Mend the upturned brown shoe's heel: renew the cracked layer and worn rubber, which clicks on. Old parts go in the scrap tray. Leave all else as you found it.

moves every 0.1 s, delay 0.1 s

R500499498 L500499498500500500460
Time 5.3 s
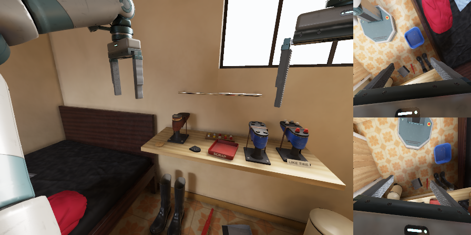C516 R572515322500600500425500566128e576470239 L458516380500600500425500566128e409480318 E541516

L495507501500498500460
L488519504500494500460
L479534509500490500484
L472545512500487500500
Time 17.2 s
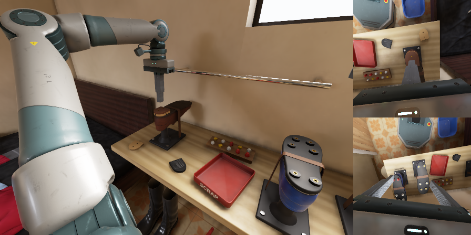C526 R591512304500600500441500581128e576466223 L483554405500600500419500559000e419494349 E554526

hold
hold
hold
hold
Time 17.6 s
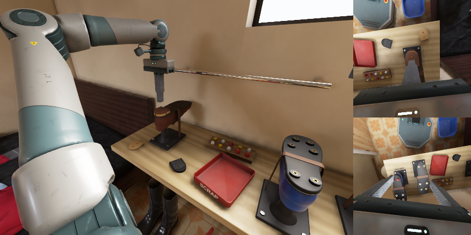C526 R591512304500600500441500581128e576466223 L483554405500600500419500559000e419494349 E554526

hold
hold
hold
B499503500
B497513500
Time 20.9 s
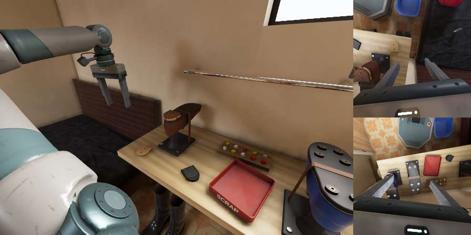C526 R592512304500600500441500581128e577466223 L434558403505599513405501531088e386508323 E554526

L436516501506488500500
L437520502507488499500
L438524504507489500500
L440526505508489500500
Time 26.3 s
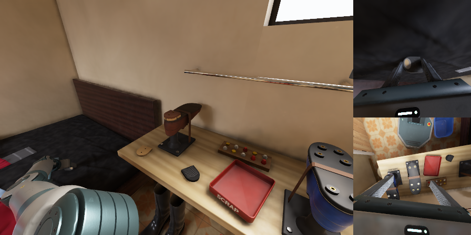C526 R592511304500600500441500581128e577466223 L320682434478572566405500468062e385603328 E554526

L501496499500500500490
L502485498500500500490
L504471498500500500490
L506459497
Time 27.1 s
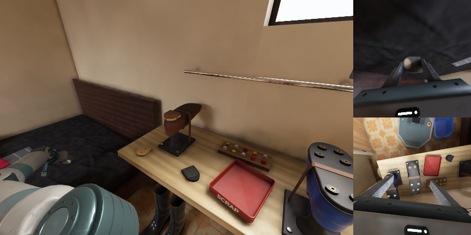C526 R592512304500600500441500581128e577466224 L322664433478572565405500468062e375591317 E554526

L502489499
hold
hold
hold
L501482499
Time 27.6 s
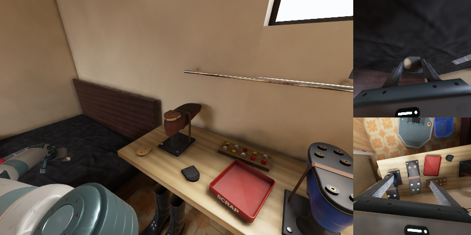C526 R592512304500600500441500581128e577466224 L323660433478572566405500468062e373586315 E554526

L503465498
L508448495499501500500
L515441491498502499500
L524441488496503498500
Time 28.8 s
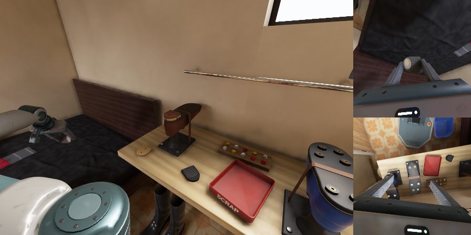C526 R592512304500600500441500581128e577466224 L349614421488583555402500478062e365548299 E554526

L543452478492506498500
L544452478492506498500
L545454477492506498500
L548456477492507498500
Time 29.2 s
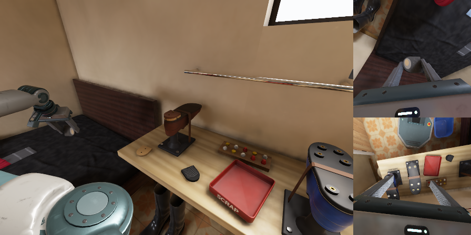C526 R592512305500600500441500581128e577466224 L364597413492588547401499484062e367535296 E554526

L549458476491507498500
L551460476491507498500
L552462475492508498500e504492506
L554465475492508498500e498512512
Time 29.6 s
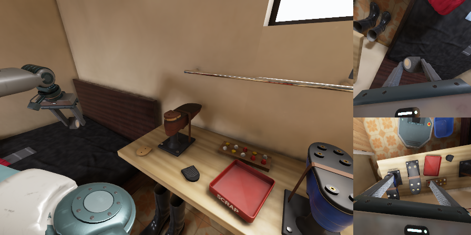C526 R592512305500600500441500581128e577466224 L381582405496592538400499492062e370523295 E554526

L555468475492509498500e496523520
L556470475492509499500e500512522
L557472474492509500500
L559475474492509500500
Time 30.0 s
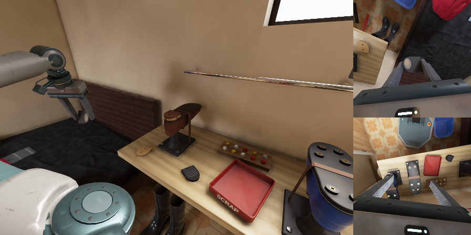C526 R592511305500600500441500581128e577466224 L400570397500596529400500502062e370526300 E554526

L560478473493510500500
L561481474493510499500
L561484474493511499500
L562486474493511499500
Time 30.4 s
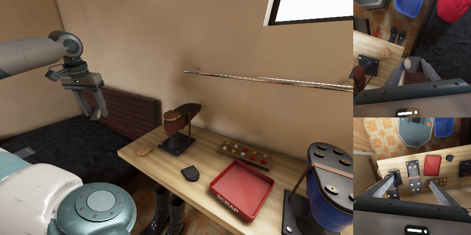C526 R592512304500600500441500581128e577466224 L421562388501598521401498514062e374520306 E554526

L563488474493511500500
L563490474493511500500e522477528
L563491475493511500500e526474529
L564493475494511500500
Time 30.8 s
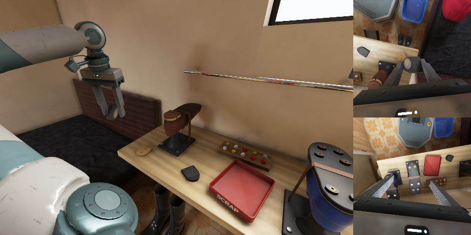C526 R592512304500600500441500581128e577466224 L443558379502599513404499526062e380512315 E554526

L564495475494510500500
L564497476494510501500
L564498477494510501500
L565500478494510501500e544481540
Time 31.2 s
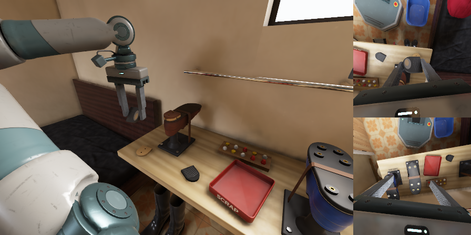C526 R592512304500600500441500581128e577466224 L465557371500600505408498538062e392502326 E554526

L565502478494509500500e547481537
L564504479494509500500
L564506480494509500500
L565508480495509501500
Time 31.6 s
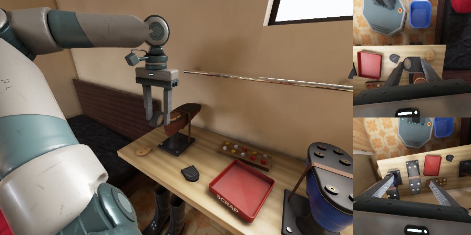C526 R591512304500600500441500581128e576466223 L488558363497600498413498549062e409493339 E554526

L565510481495508501500e565480526
L565511482495508501500e566490530
L564512484495508501500e565502536
L564513484495508501500e566511538
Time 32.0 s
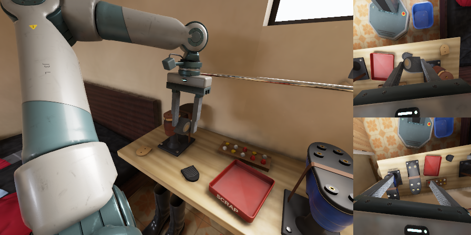C526 R591512304500600500441500581128e576466224 L510562357493599493419498558062e431485347 E554526

L564514484495507501500e568517538
L564515484496507501500e569522535
L563515484496507502500e571526531
L562518484496507502500e571529527
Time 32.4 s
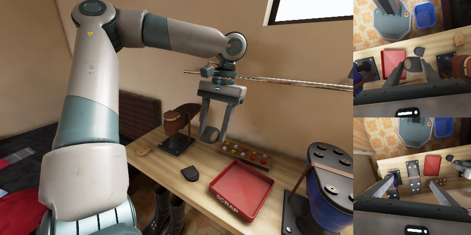C526 R591512304500600500441500581128e576466223 L532567351488599488425499566062e456489360 E554526

L559524486496507502500e569531522
L553534488496506501500e563532518
L545543491497505501500e554530513
L533549495
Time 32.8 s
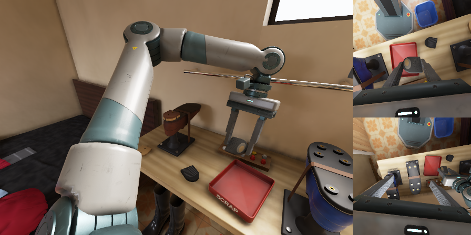C526 R591512304500600500441500581128e576466223 L553576347483597485431499572062e480499368 E554526

L522551498499502499500
L512549501
L506545502500500499500
L503536501
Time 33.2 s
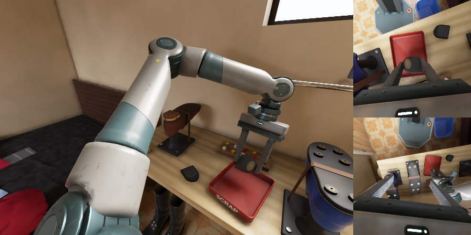C526 R591512304500600500441500581128e575466223 L562594345481597484433500574062e493507371 E554526

L501526500
L500514499
hold
L500501499
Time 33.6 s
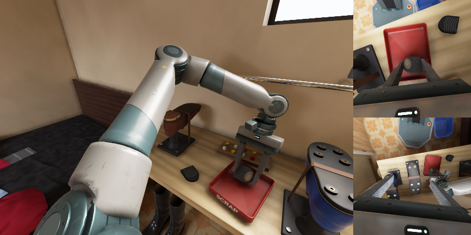C526 R591512304500600500441500581128e576466223 L562605346482597484433500574062e496511372 E554526

hold
hold
L500501499500500499516
hold
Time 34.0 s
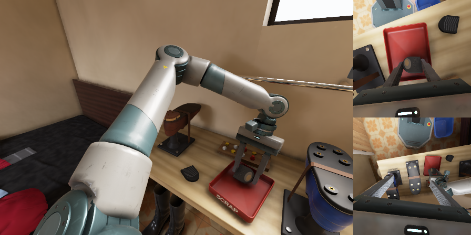C526 R591512304500600500441500581128e576466223 L562605346481597484433499574062e496511372 E554526

hold
hold
L500490499500500500496e498501501
L500475499
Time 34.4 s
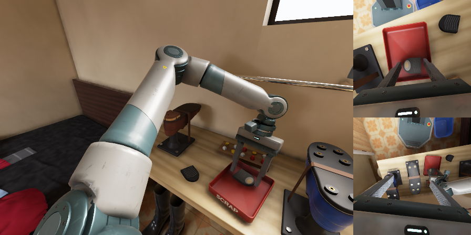C526 R591512304500600500441500581128e576466223 L562606346482597484433500574078e496512372 E554526

L495462502
L487453508501499499500
L476453516502498498500
L465457523503497497500
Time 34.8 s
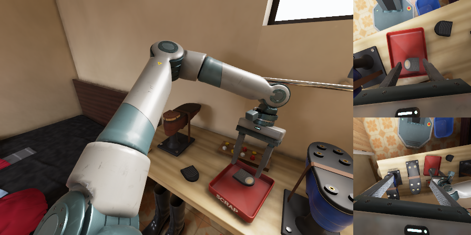C526 R591512304500600500441500581128e575466223 L561595347482597484433500574074e491508371 E554526

L458461528503497497500e444496505
L455463531504497497500e442501504
L454463531504497497500e443504502
L454463531504496497500e445505500
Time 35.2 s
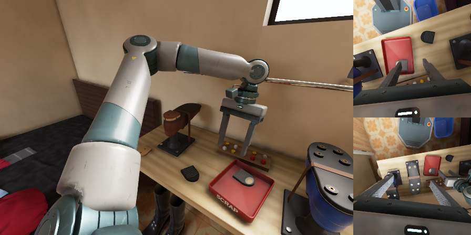C526 R591512304500600500441500581128e576466223 L548580357487598487430501571074e472505372 E554526

L454464531504496497500e448507499
L453464532504497497500e451509498
L453466532504497498500e454512497
L452467533504496498500e457515497
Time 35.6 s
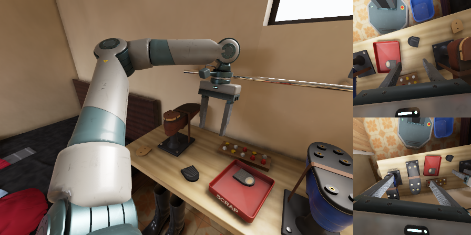C526 R591512304500600500441500581128e576466223 L531568368493599491427501568074e451507372 E554526

L451469534505496498500e459512494
L450472535505496498500e458505488
L448479535504495498500e459501484
L447486536504494498500e460501482
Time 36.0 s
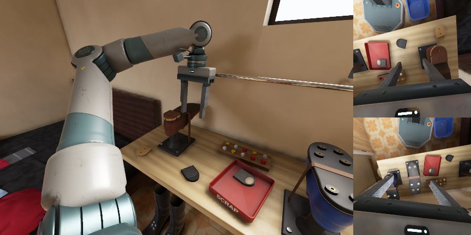C526 R591512304500600500441500581128e576466223 L514557381497600495424501565074e435512370 E554526

L452499533504495499500e465504485
L464514525503496499500e471507488
L477525516e480506492
L489530507e487507496
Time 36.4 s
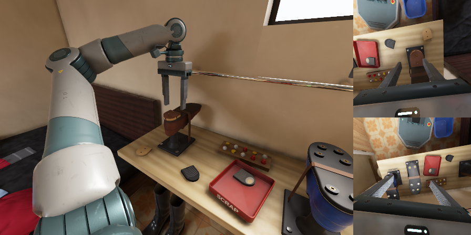C526 R591511304500600500441500581128e577466223 L498556392501600499420501560074e422514364 E554526

L496524502
L499513499
hold
hold
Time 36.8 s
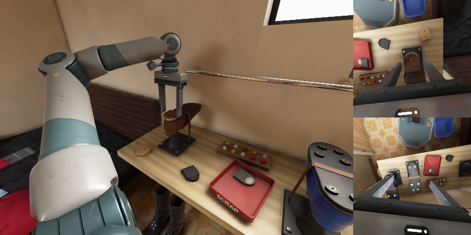C526 R591511304500600500441500581128e576466223 L495565394500600499419501559074e418516363 E554526

L500499498501500500460
L500499499501500500460
L500499499500500500460
L500499499500500500490
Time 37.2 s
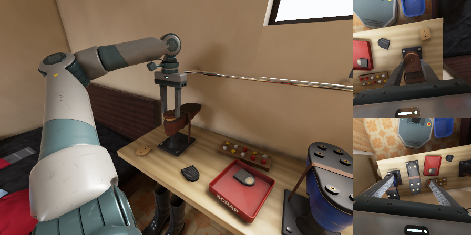C526 R591511304500600500441500581128e576466223 L495565394500600500420500559056e418516363 E554526

L500499499500500500490
L500499499500500500490
hold
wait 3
L499493499
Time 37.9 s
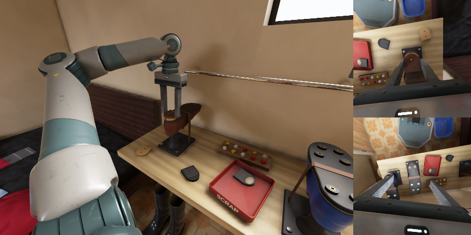C526 R591511304500600500441500581128e576466223 L495565395500600500420500559056e418516364 E554526

L499487499
L500483498
L500483498
L500488498
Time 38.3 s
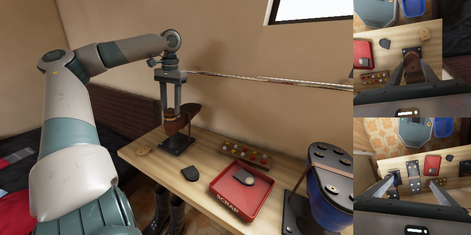C526 R591511304500600500441500581128e576466223 L495561394500600500419500559056e419514363 E554526

hold
hold
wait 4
L499498498
hold
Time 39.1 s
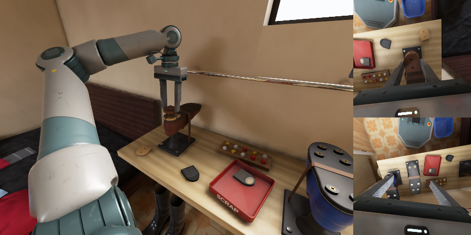C526 R591511304500600500441500581128e576466223 L495559394500600500419500559056e419513362 E554526

L499499498
hold
hold
hold
L502484497
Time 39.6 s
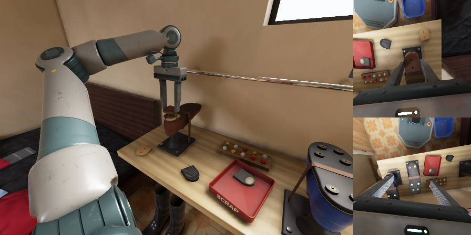C526 R591511304500600500441500581128e576466223 L495559394500600500419500559056e419513362 E554526

L506471495
L516468490
L527478484
L538497478
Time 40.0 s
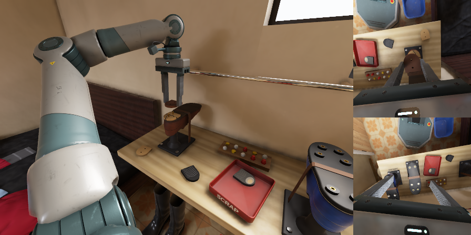C526 R591511304500600500441500581128e576466223 L498551392500600500420500559056e422507360 E554526

L544515476
L544532477
L541543479
L535551483
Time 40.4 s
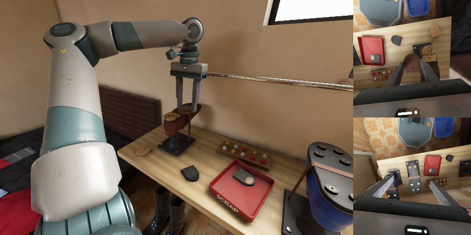C526 R591511304500600500441500581128e576466223 L513558385499600500419499559056e431499360 E554526

L530556487
L526558490
L524559491
L524560491e526514517
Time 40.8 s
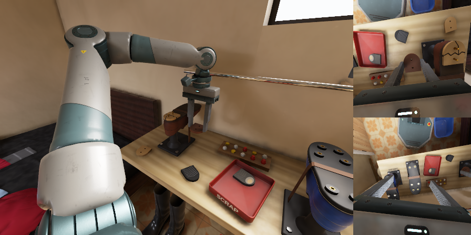C526 R591511304500600500441500581128e576466223 L524577381499600500419499559056e440500364 E554526

L522560491e529515517
L518559493e527515516
L512555495e522516515
L506544497
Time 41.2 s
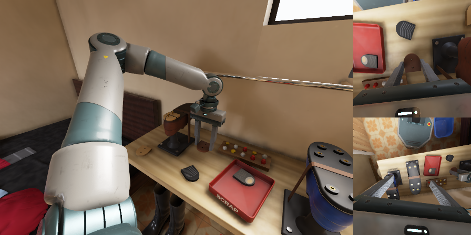C526 R591511304500600500441500581128e576466223 L531599378499600500419500559056e450504370 E554526

L502531498
L500516499
hold
hold
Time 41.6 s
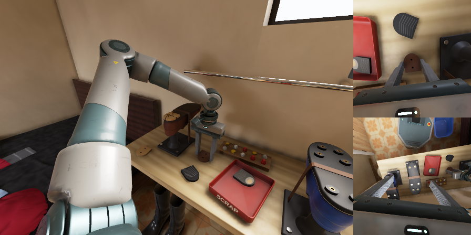C526 R591512304500600500441500581128e576466223 L532610378500600500419500559056e454508373 E554526

hold
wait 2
L500500498500500500517
hold
hold
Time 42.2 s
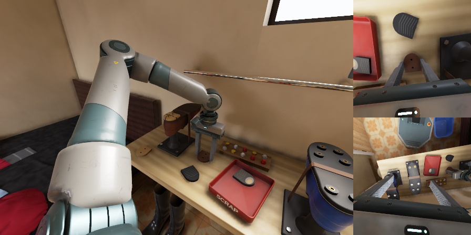C526 R591512304500600500441500581128e576466223 L532610378500600500419500559068e455508373 E554526

hold
L499495499
L499482500
L498465501501502500500
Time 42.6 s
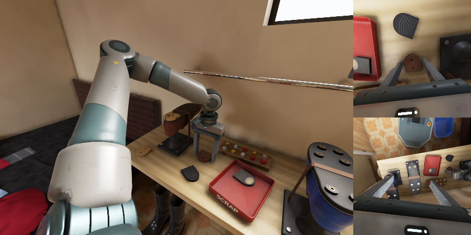C526 R591512304500600500441500581128e576466223 L532610378500600500420500559073e455508373 E554526

L495449503501507499500
L491439505501512499500
L487435508502516499500
L484435509502519499500
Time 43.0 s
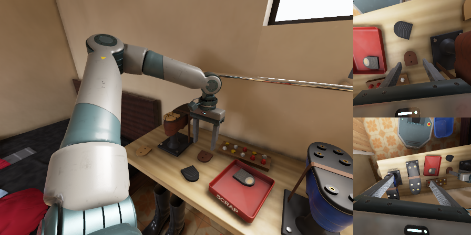C526 R591512304500600500441500581128e576466223 L530592380501600501426501567073e448504370 E554526

L483436511502521499500
L481437513502521498500
L476439516501518499500
L471444517501512499500e480503494
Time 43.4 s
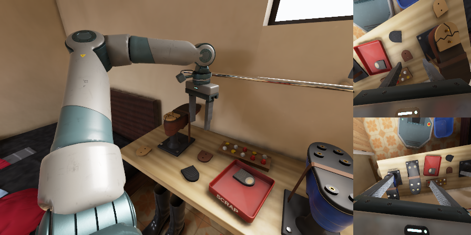C526 R591512304500600500441500581128e576466223 L524569384504600502445500583073e439502366 E554526

L463456517500501501500
L457469516500489502500
L456481513499481503500
L459490510499477503500
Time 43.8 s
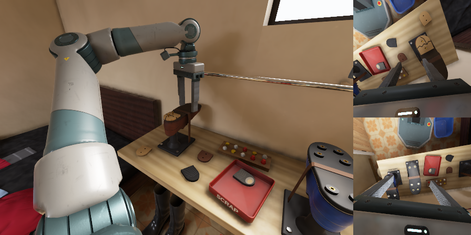C526 R591512304500600500441500581128e576466223 L511555391504600502444501583073e430504363 E554526

L463499508499477503500
L467506506498478503500e482509495
L474518504499483502500e484508495
L483529502499489502500e486512499
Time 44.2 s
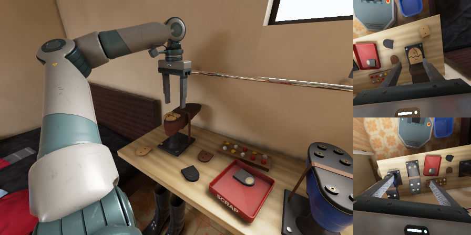C526 R591511304500600500441500581128e576466223 L498555394501600500424501565073e422508361 E554526

L491534500500495501500
L497531499
L500520499
hold
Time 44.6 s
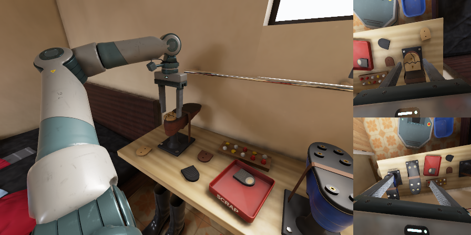C526 R591512304500600500441500581128e576466223 L495566394500600500419500559073e418513362 E554526

hold
L500498498500500500460
L500499498500500500460
L500499499500500500460
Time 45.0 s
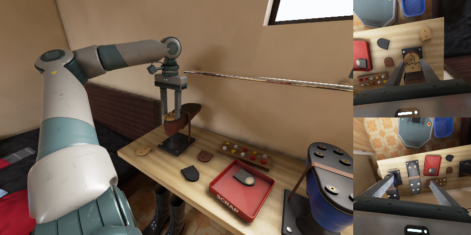C526 R591511304500600500441500581128e576466223 L495567394500600500419500559057e418514362 E554526

L500499499500500500490
L499497499500500500490
L499490499500500500490
L500482498
L500477498
